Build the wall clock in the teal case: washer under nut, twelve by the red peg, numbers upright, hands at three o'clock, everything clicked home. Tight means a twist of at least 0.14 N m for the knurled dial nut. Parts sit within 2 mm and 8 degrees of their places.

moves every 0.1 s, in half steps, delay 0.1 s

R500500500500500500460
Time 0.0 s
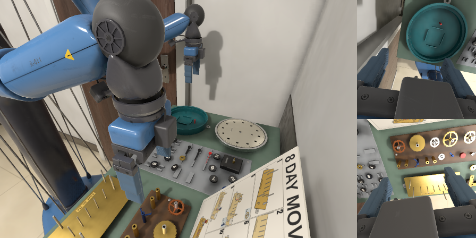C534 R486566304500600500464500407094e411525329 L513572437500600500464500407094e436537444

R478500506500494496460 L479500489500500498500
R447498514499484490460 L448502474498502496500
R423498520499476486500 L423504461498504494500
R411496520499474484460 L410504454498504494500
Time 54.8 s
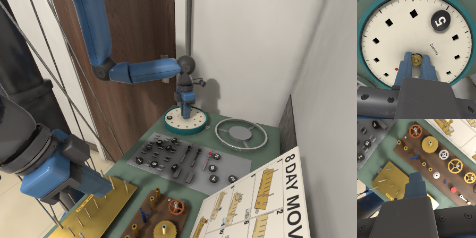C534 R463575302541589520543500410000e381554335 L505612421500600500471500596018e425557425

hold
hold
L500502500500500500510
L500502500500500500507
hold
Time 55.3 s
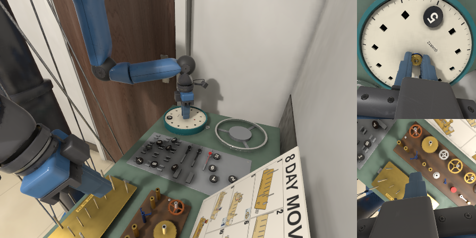C534 R463575302541589520543500410000e381554335 L505612421500600500480500598018e425557425

hold
hold
hold
L498500500500492500500
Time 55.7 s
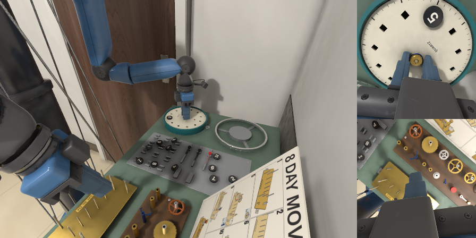C534 R463575302541589520543500410000e381554335 L505613421500600500480500598025e425557425

L498498500500456500500
L500496500500418500500
L500496500500404500500
L500498500500402500500
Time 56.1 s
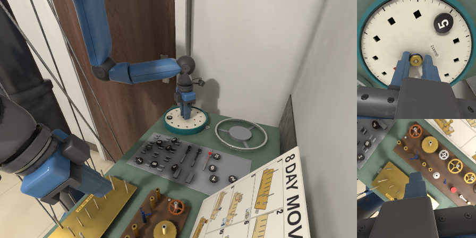C534 R463575302541589520543500410000e381554335 L505612421500600500449500586025e425557425

L500500500500400500500
L500500500500400500500
L500500500500400500500
L500500500500400500500
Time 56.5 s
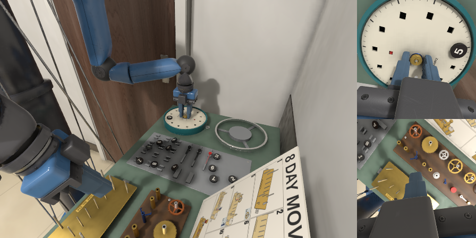C534 R463575302541589520543500410000e381554335 L505612421500600500404500527025e425557425

L500500500500400500500
L500500500500400500500
L500500500500400500500
L500500500500400500500
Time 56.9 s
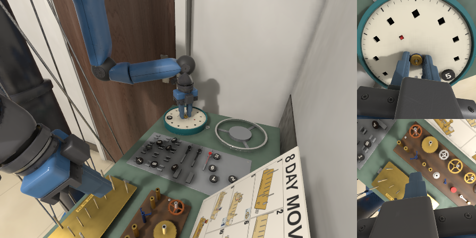C534 R463575302541589520543500410000e381554335 L505612421500600500412500452025e425557425

L500500500500400500500
L500498500500400500500
L500498500500402500500
L500500500500400500500
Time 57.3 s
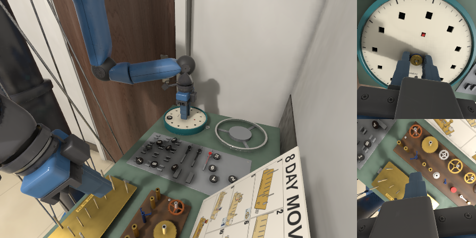C534 R463575302541589520543500410000e381554335 L505612421500600500471500404025e425557425

L500500500500400500500
L500500500500400500500
L500500500500400500500
L500500500500400500500
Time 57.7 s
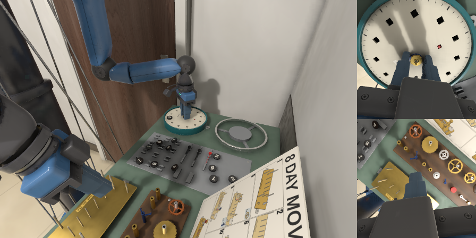C534 R463575302541589520543500410000e381554335 L505612421500600500546500411025e425557425

L500500500500400500500
L498500500500400500500
L498498500500400500500
L500498500500400500500
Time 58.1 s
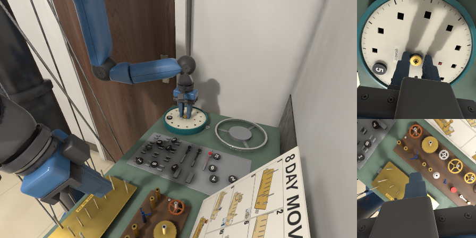C534 R463575302541589520543500410000e381554335 L505612421500600500595500469025e425557425

L500500500500400500500
L500500500500400500500
L500500500500400500500
L500500500500402500500
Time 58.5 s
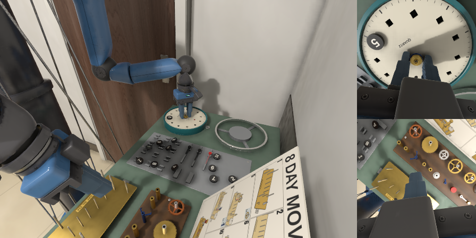C534 R463575302541589520543500410000e381554335 L505612421499600500590500544025e425557425

L500500500502400500500
L500500500502406500500
L500500500500444498500
L500500500500482498500
